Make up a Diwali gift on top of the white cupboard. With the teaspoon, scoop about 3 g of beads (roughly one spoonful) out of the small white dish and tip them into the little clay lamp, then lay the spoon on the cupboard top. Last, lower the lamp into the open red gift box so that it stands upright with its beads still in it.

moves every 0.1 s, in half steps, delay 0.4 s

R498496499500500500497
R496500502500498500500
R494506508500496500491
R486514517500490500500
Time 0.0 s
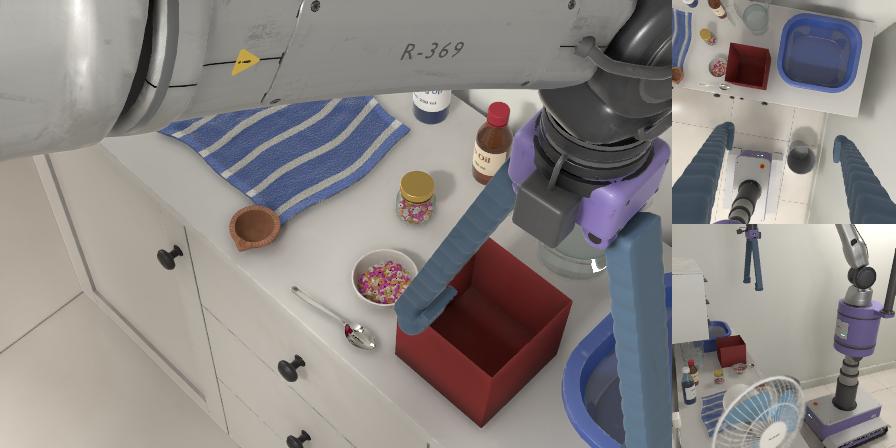C554 R532698353501600500573500432190e443556302

R479524530500482500487
R472536542500476500500
R465546554500470500486
R462552562502468501500
R461552563502466501487
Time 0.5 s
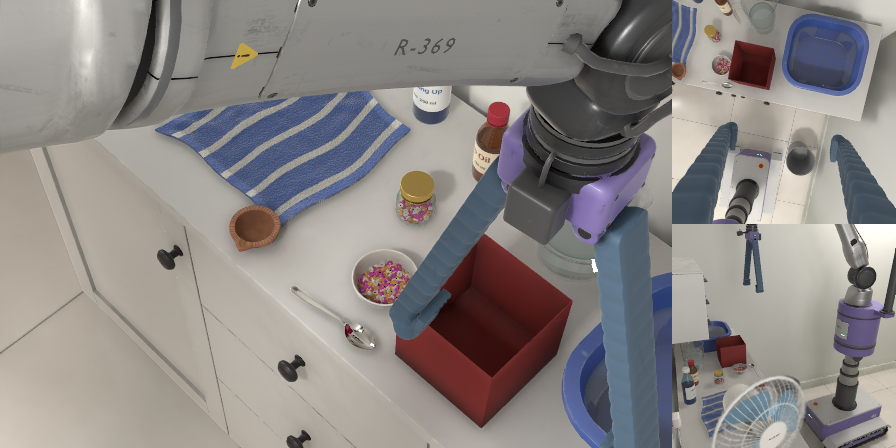C554 R530702357501600500579500438165e443557304

R461552563503464500500
R458556563503464500486
R458554563503466500500
R461554563502466501487
R461554563503464502500
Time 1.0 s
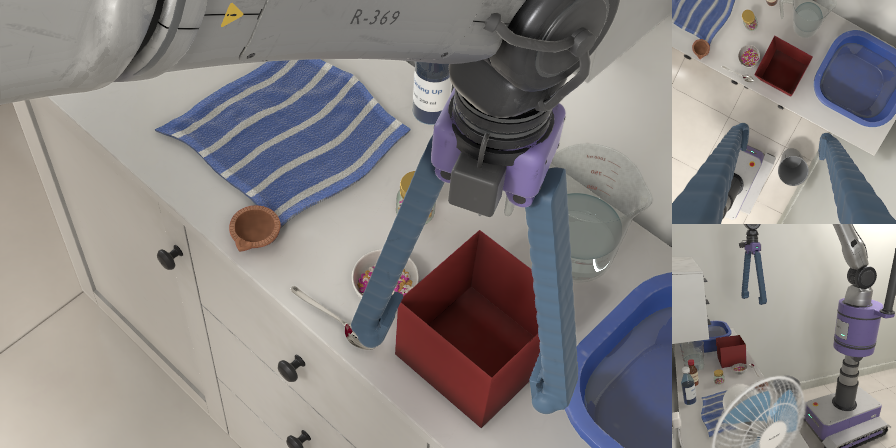C554 R520716374500600499594499466138e443561315

R458554563503464502486
R458554563503464500500
R458554563503466500487
R461554563504466501500
R461554563504464501486
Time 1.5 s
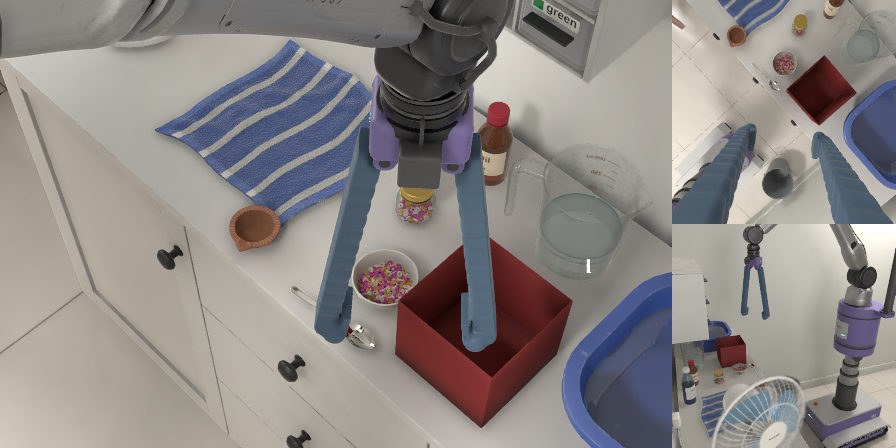C554 R508733392500600499600500499095e444568329

R459554565503464500500
R458554563503466500487
R459554562503466502500
R461552563503464502487
R461552563503464500500
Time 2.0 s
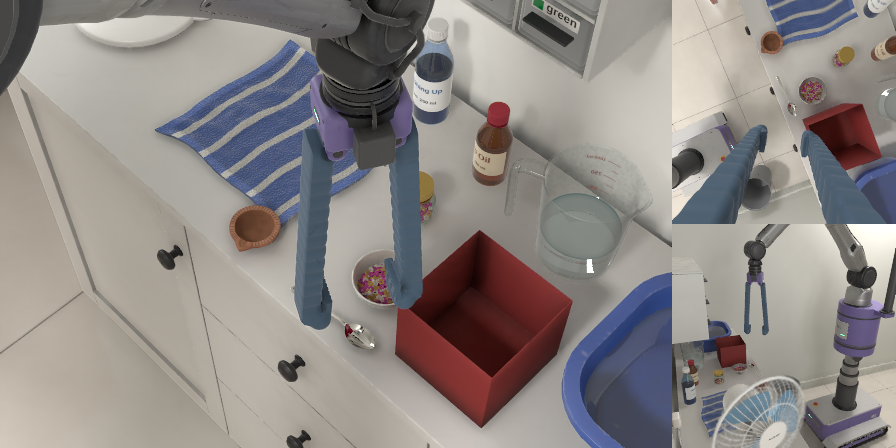C554 R497749410500600499594500533068e443577344

R459552562503466500492
R465546554504470501500
R473538545504476501500
R478524531504484501500
R486514517503490500500
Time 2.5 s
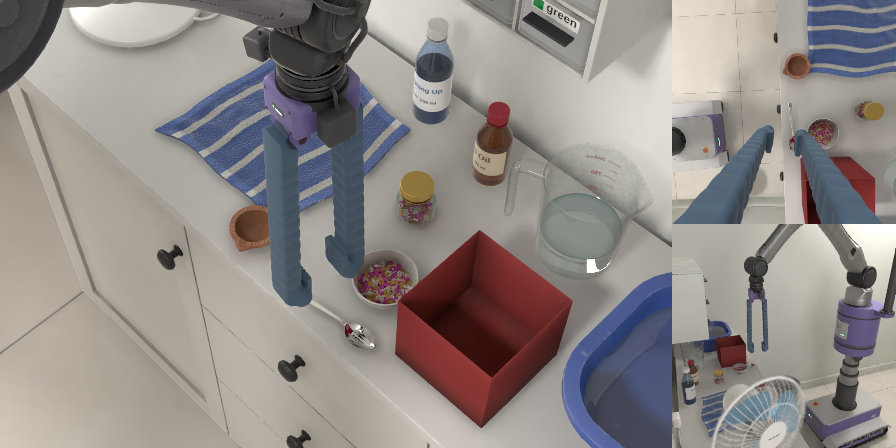C554 R486764428500600498578501563032e441590359

R494504508503494500500
R496500502503498500497
hold
hold
hold
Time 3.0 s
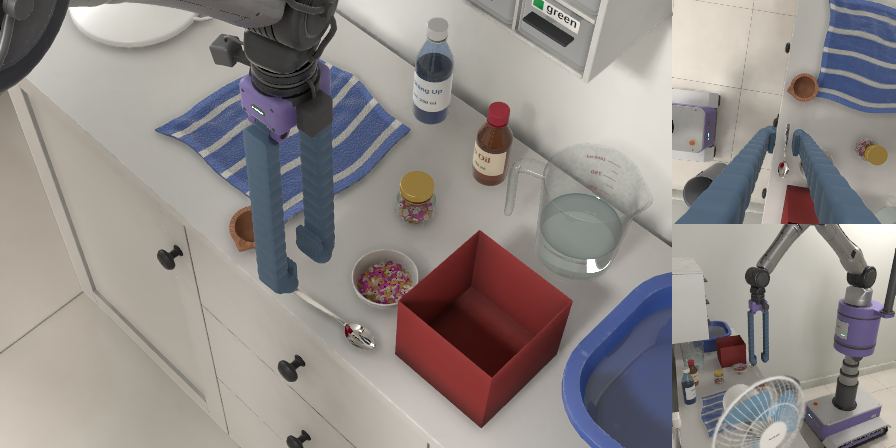C554 R481772436500600499568501574032e439596365

hold
R498496499
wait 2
R498494499
R497492498
hold
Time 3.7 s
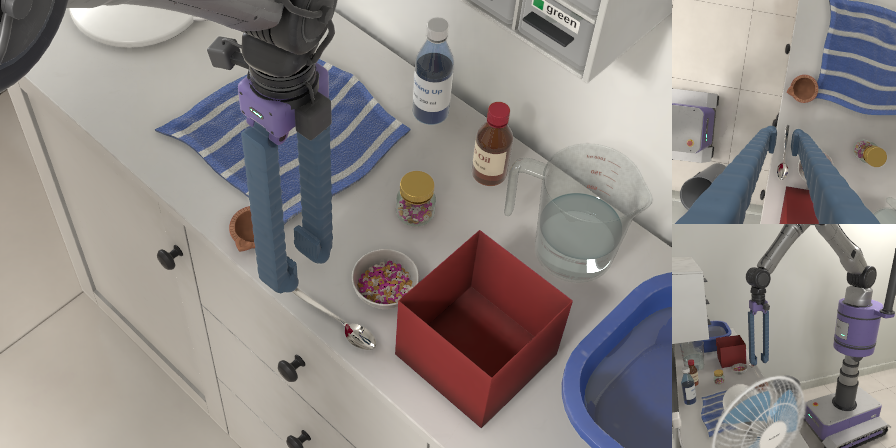C554 R481772436500600500568500574029e439595365

R498496499
hold
R500498497
R503502492502500501500
R510508487502500504492
R519520476505498507500
R525532469508498509492
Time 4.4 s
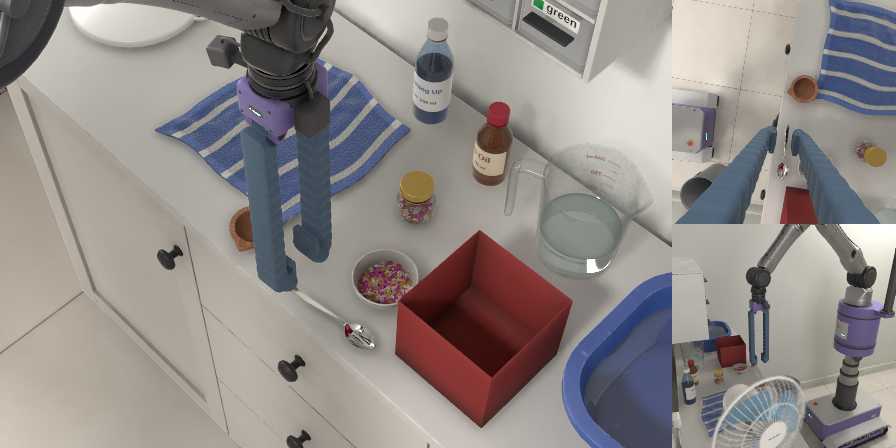C554 R481771436500600500568500574029e439595365

R525540469508500509500
R521544473508500506500
R514540488505500504500
R509526502
R508514509
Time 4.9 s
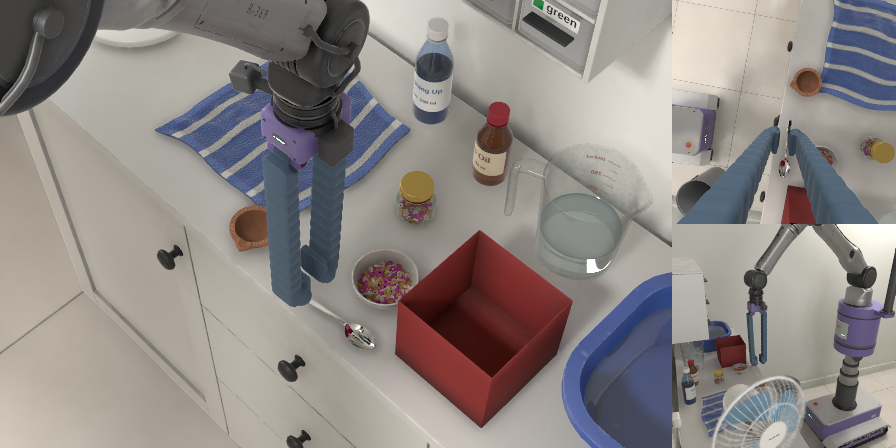C554 R486778430495600504567500574016e448598361

R510504513
R507504508
R502510501
R498514499
R500514497
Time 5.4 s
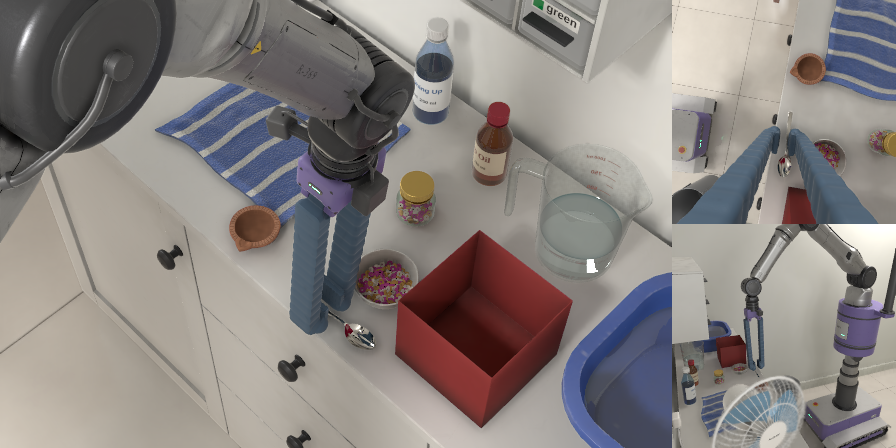C554 R490786430492599507567501574016e453603363

R498512499
R498510499
hold
hold
R498504499500500500492
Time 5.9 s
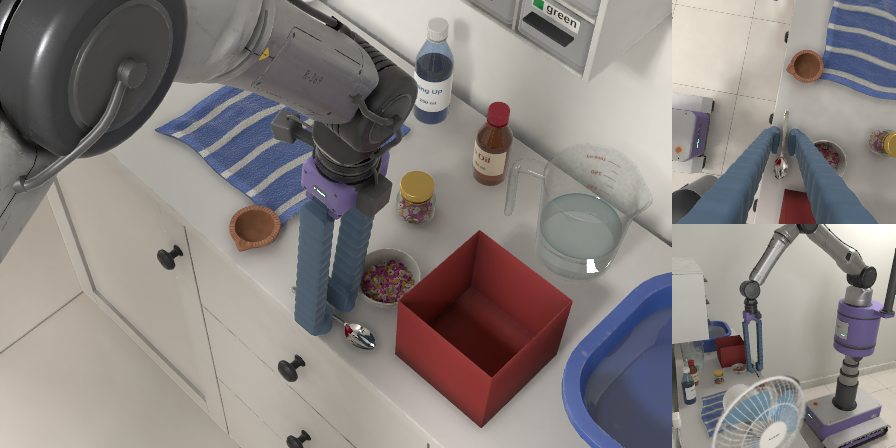C554 R490790430492599507567500574016e454606364

R498502499500500500492
R498502499499500502494
R497502498
hold
hold
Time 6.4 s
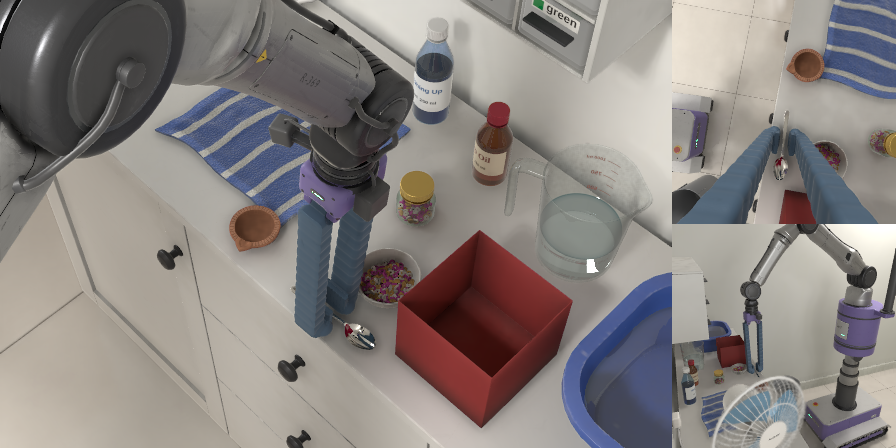C554 R490790431493600507567499574006e453605364

hold
hold
R497496498
R497488498
R498472499
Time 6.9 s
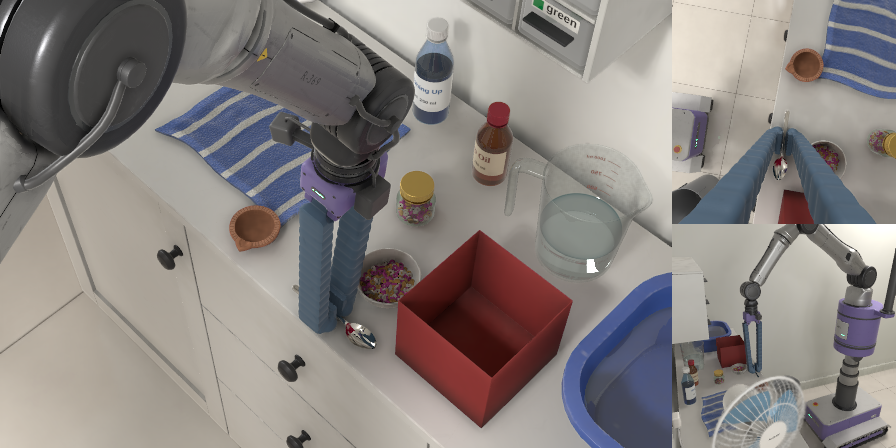C554 R490790431493600507567500574004e454606364

R500458497
R500452497
R498454499
R498462499
R498476499
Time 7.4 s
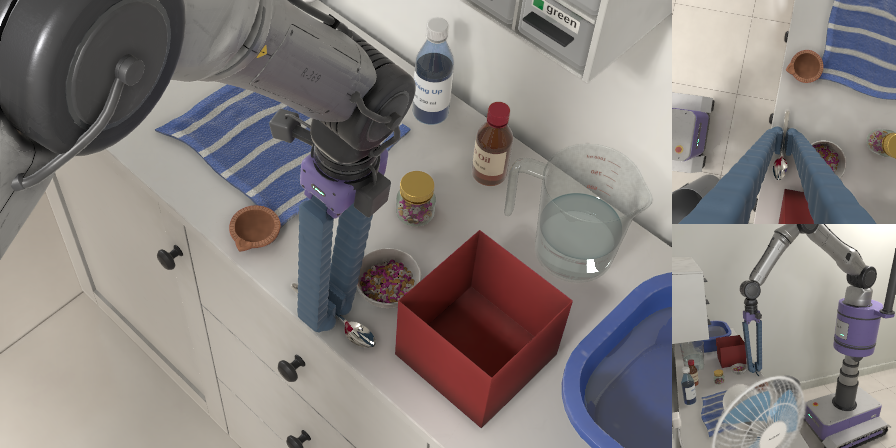C554 R490787431492599507567500574004e453603363

R500488500
hold
hold
R500496503502502501500
R504494508506506502500
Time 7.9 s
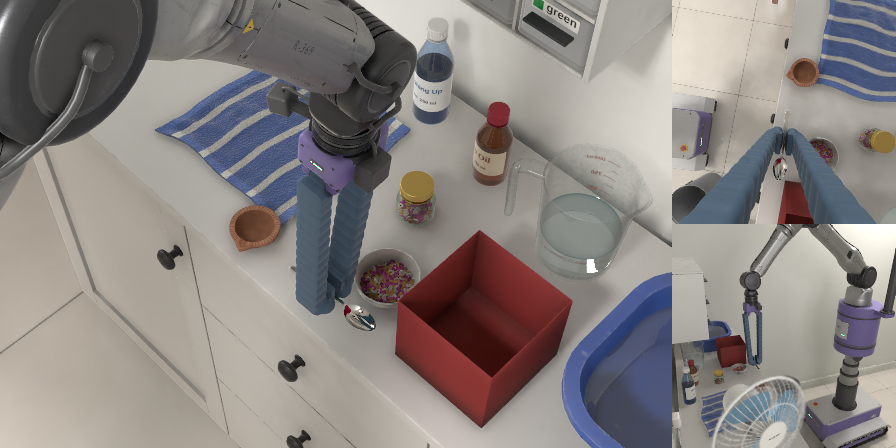C554 R490778430492599507567500574004e451598360

R512494514510510503500
R517492524515514504500
R521492535518520506500
R526490541522524507500
R531488542524526509500
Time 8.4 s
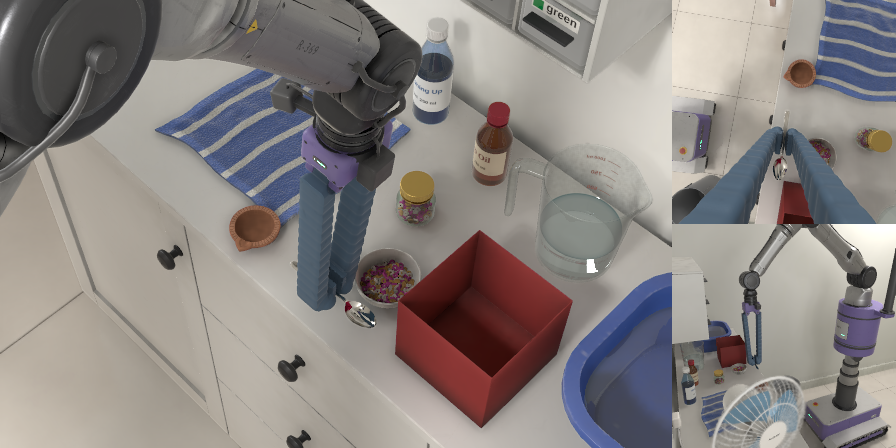C554 R491778432491599510570499572004e453598359

R529488544524526509500
R528490542524524509500
R526494538522522507500
R523504526518518504500
R515516517513512503500
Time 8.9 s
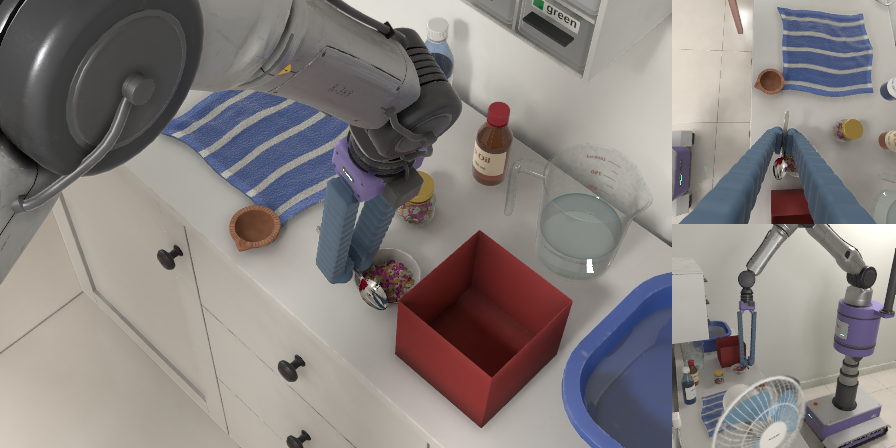C554 R498776442489595529583493555004e460599354

R505518507507506501500
R503514500503502500520
R498506499
hold
hold
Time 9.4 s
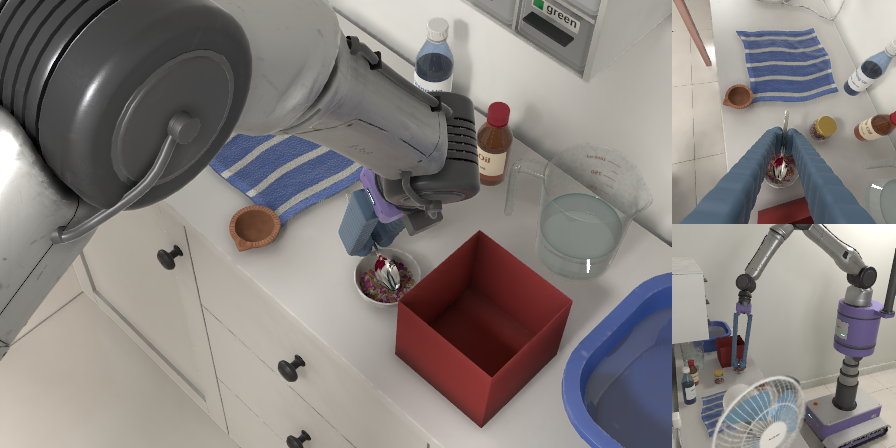C554 R504779450490589545591490540004e465603352

hold
hold
hold
hold
hold
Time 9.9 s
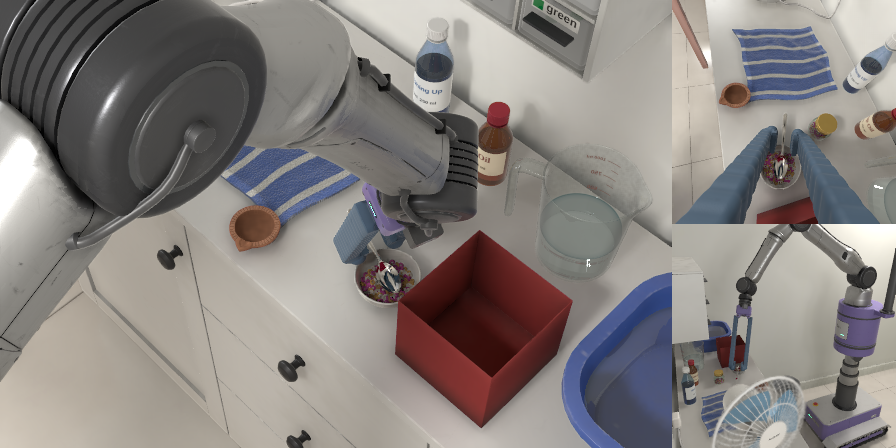C554 R504780450490589545591490539026e465603352

R495496506
R492494514
R489496517494500498500
R489496517488500496500
R492498514481500495500
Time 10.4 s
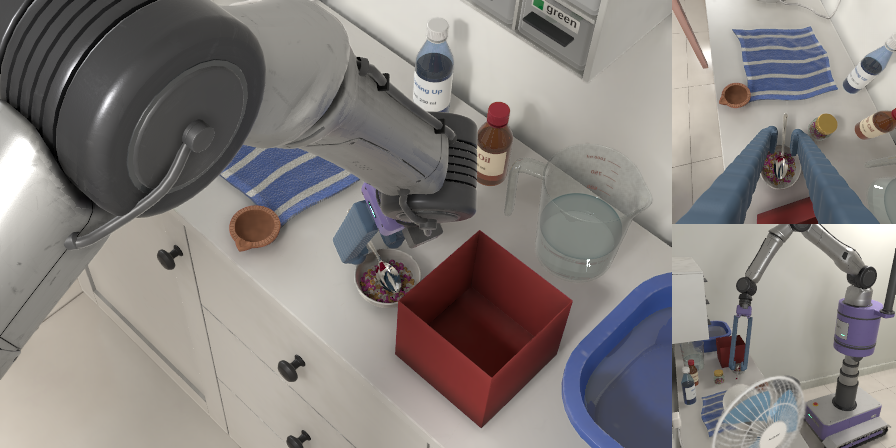C554 R504780451490589545591490539026e465604353

R495500509477502494500
R497502508475502493500
R495500509472500491500
R495500509467500490500
R497502508467502490500
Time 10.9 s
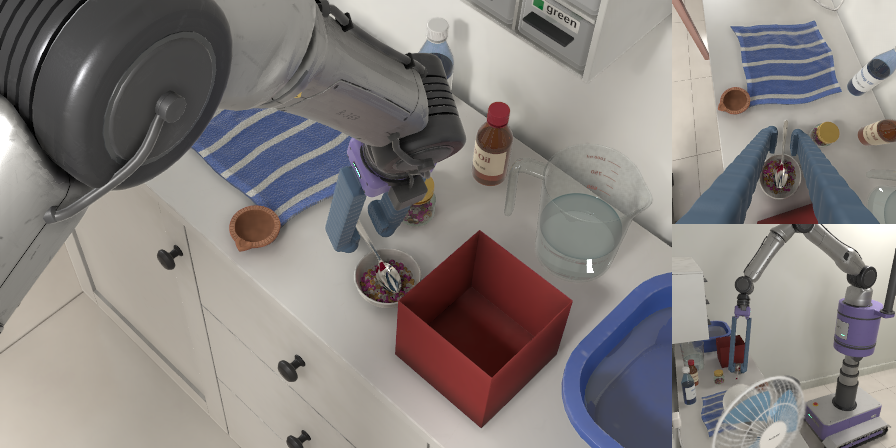C554 R502780455493594533591493540026e459606360

R497502508467502490500
R497500508470500489500
R497502508475500490500
R496500505478500493500
R496498505485500496500
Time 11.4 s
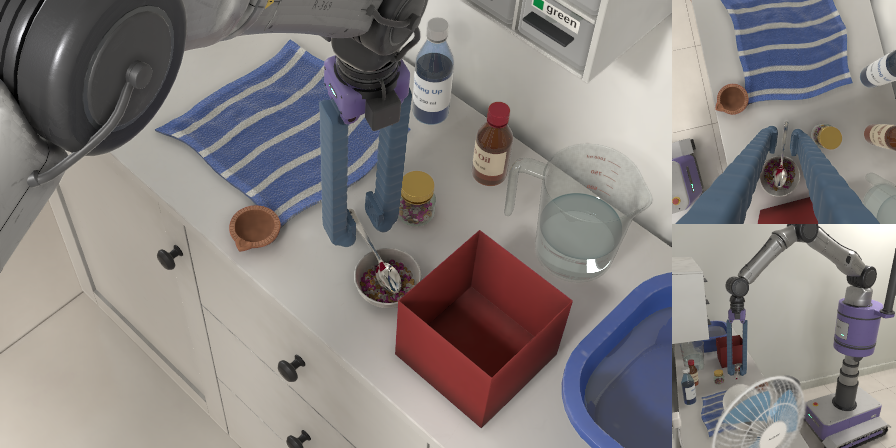C554 R501781458500600505591498541026e450619375

R496500502491500495500
hold
hold
R498496499500500500500
hold
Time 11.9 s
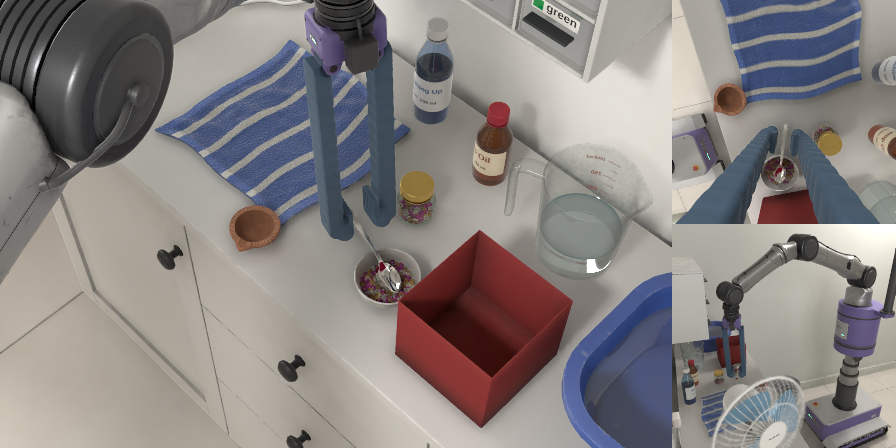C554 R500782459506599486591500541026e446636386

hold
hold
hold
hold
hold
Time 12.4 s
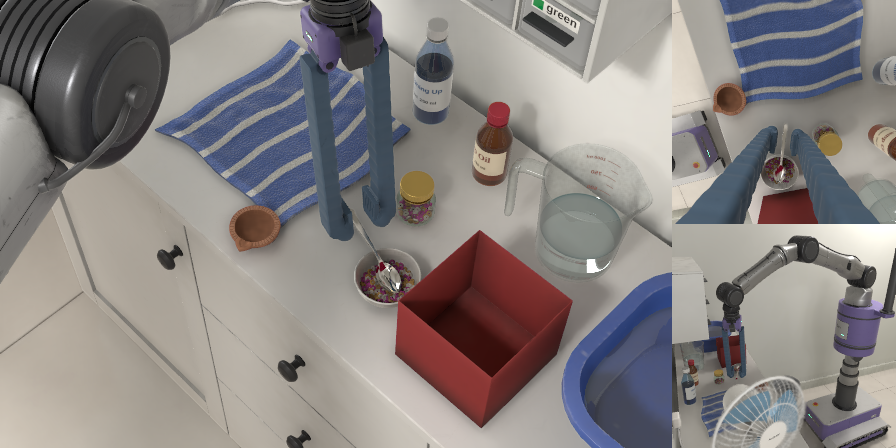C554 R500782459507599486591500541026e445637386

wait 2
R497502500
R496508502500498500500
R498514503
R499516502
R498514499
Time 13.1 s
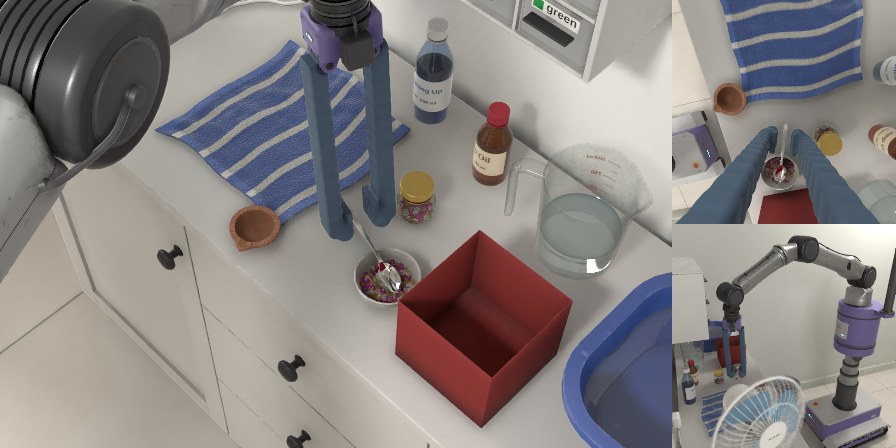C554 R500783459507599486591500541026e445637386

R498510499
hold
hold
hold
R498496499500498500474
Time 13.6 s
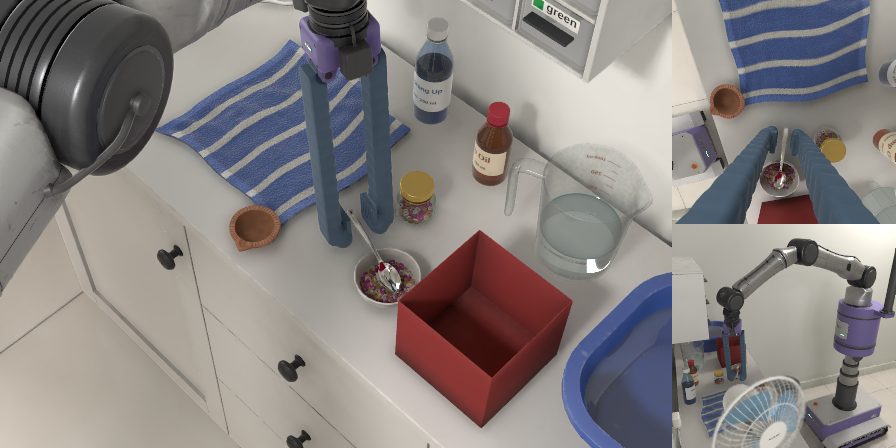C554 R500787460507599485591500542026e446640387

hold
hold
hold
hold
hold
hold
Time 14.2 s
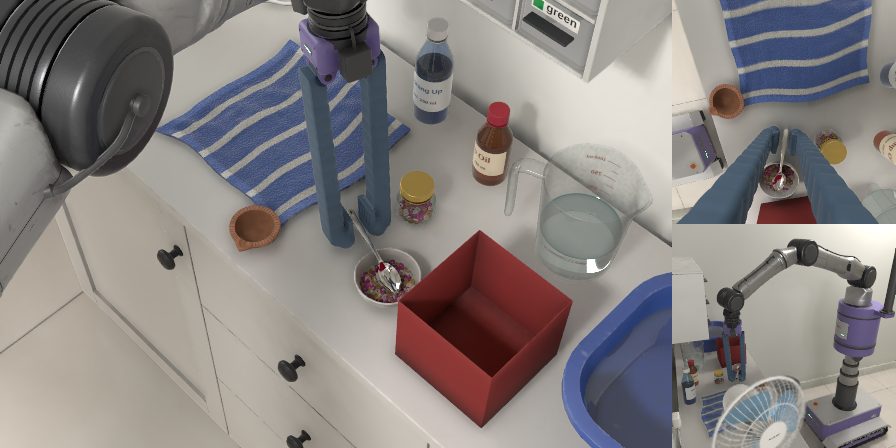C554 R500788460507599486590500543006e445640387

hold
hold
hold
hold
hold
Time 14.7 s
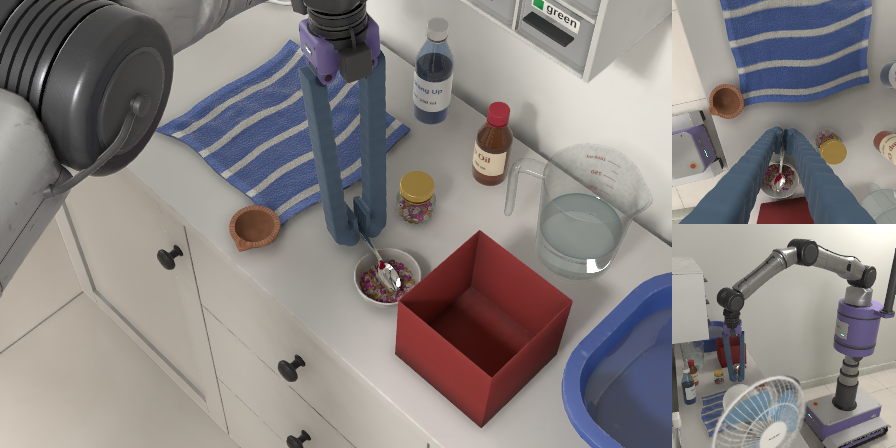C554 R500788460507599486590500543005e445640387

hold
hold
R500496500500500500512
hold
hold
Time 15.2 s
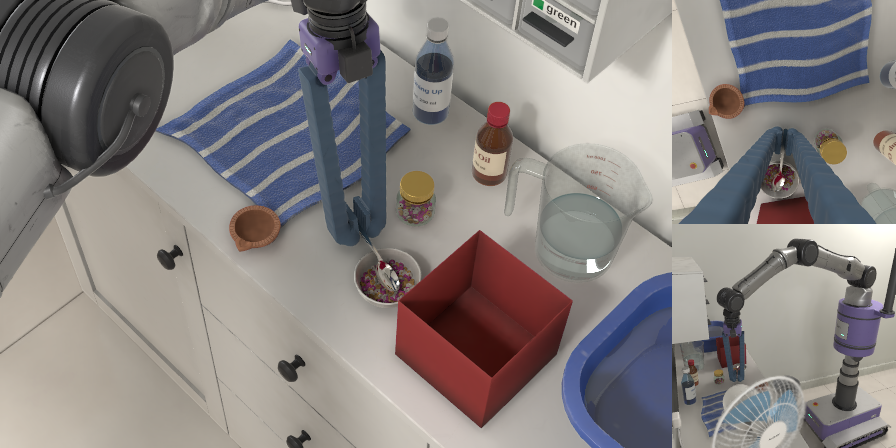C554 R500788460507599486590500543004e445640387

R500496497
hold
R498496499
hold
hold
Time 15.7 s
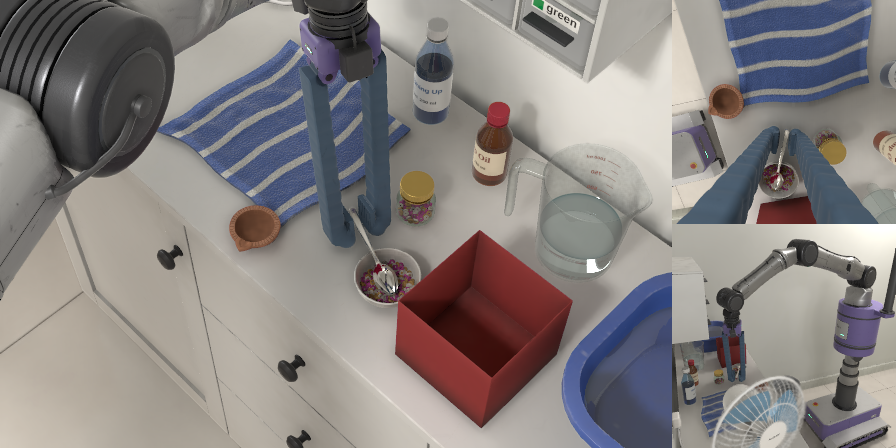C554 R500788460507599485590500543018e446641387

hold
hold
hold
hold
hold
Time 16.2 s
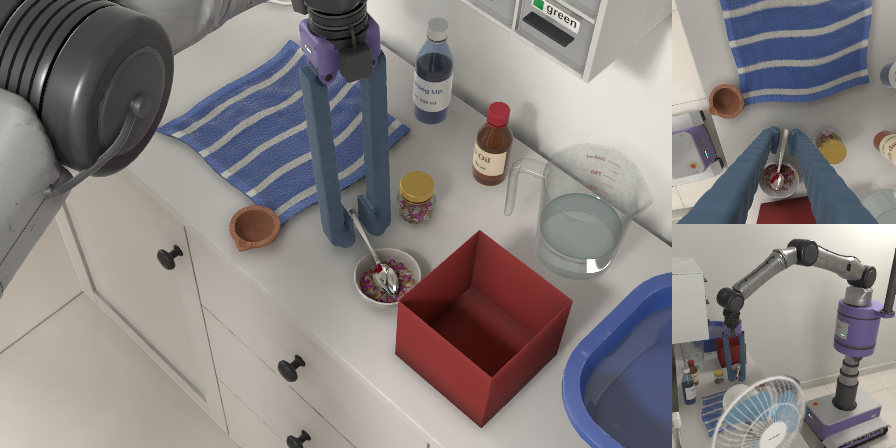C554 R500788460507599486590500543018e446640387

hold
hold
hold
hold
R500498497500502500497
R501498496500506500496
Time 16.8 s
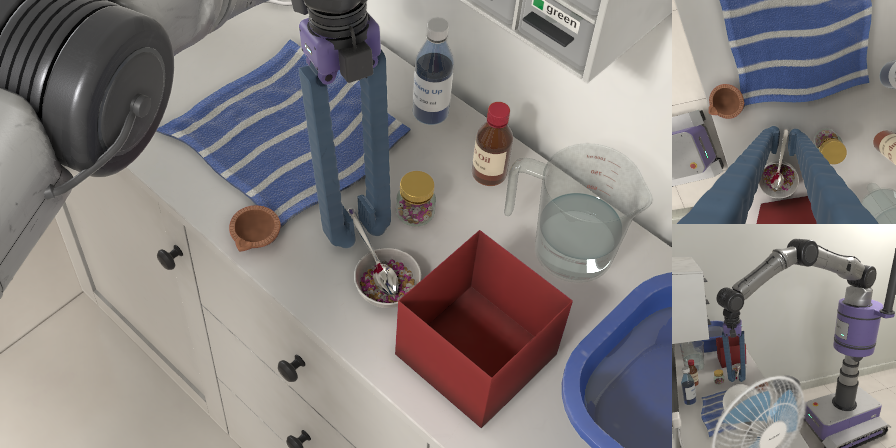C554 R500788460507599486590500543018e446640387

R502498494
R502498494501504498500
hold
R498496496500502500500
hold
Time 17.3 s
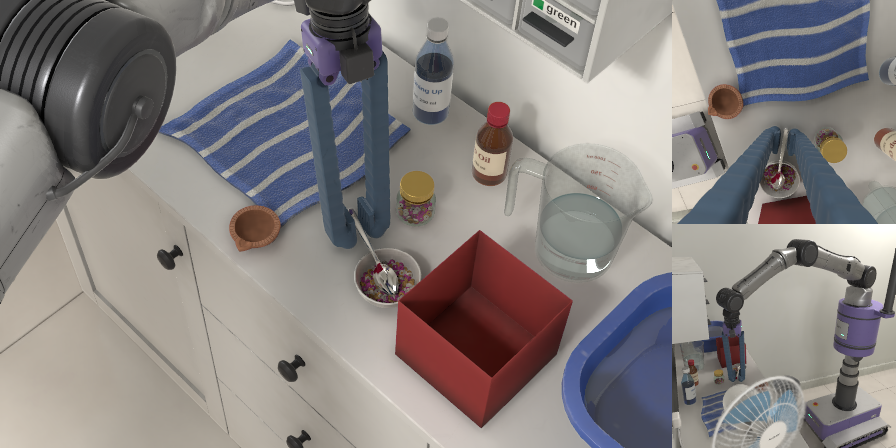C554 R500788459506599485591500540014e446641387

R498498499500500500496
hold
R498496499
hold
hold
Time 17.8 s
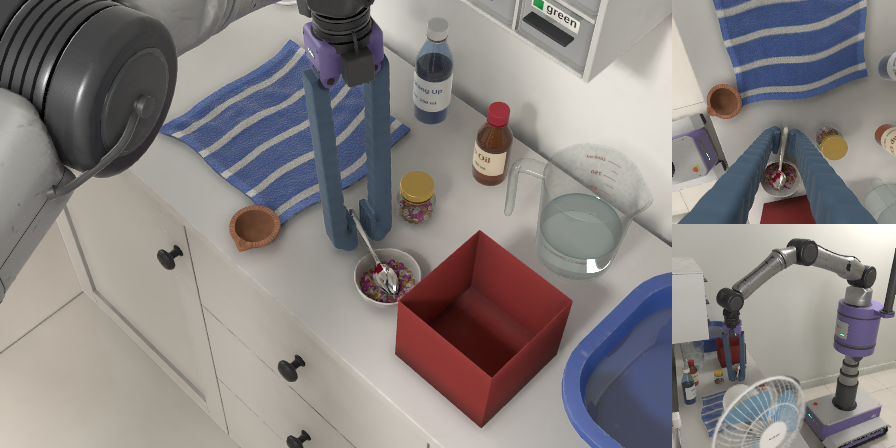C554 R500788459506599486592500539010e446640387

hold
R498496499500500500503
R498496499500500500503
R498496499500500500494
hold
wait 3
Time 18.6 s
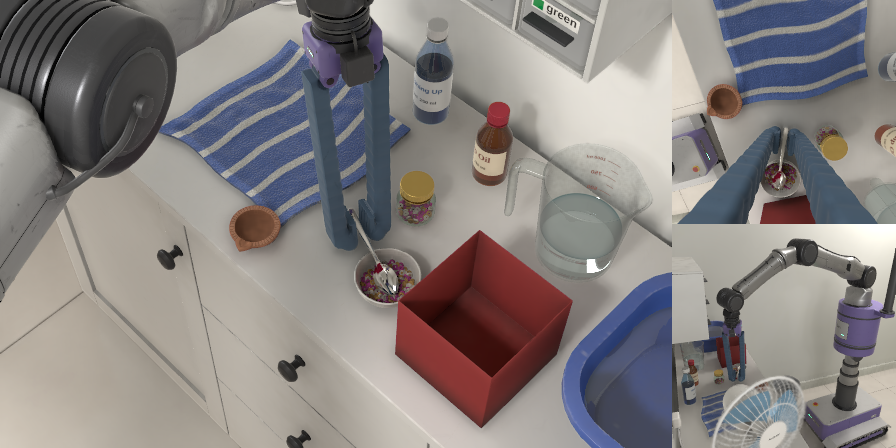C554 R500788459506599485592500539013e446640387

hold
hold
hold
hold
hold
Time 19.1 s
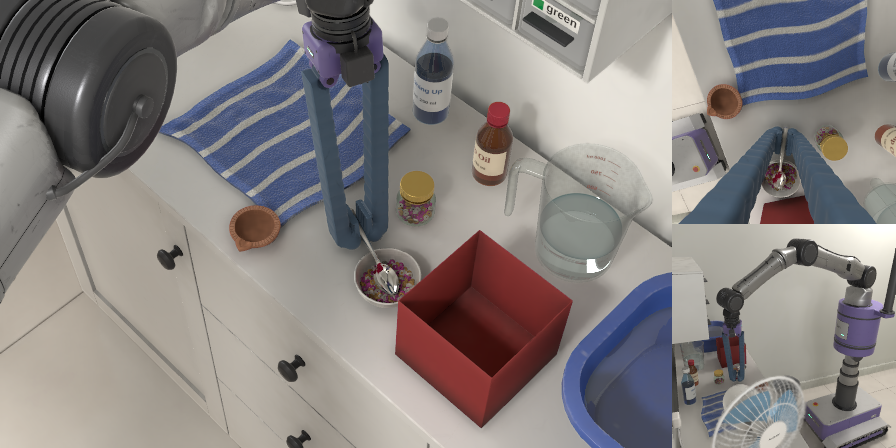C554 R500788459506599485592500539005e446640387

hold
hold
hold
hold
hold
